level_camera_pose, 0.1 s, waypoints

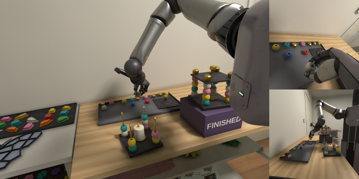R -6 297 709, -25 94 23, 67 0 74, 20, tips 13 23 104, 20 56 105, 5 56 105, -8 34 51. Base. Camera 1239, -3 36 93, 100 9 0
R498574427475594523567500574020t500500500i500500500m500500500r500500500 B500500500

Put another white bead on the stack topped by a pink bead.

R503567406476594524572500570007t501514496i499492498m500493498r500500498 B500500501
